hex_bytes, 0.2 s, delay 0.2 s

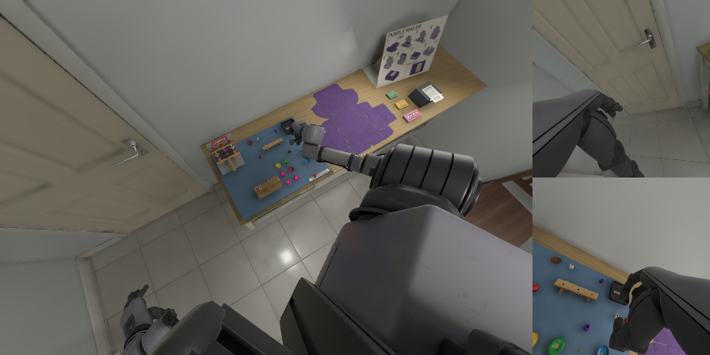R 145 849 493, 0 100 0, -25 0 97, 15, tips 15 25 108, 23 67 110, 5 44 74, -11 40 66, -27 37 59. L -346 695 -182, 0 100 0, 86 0 -51, 96, tips 15 12 123, 26 -105 124, 5 -106 125, -16 -106 122, -40 -102 103. Base. Camera 1822, 0 95 32, 100 0 0

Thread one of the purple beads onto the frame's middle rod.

7FF802838800800800D668008008008008008008008008008008008008008008007FF80083A800800800000800800800800800800800800800800800800800800800800800800
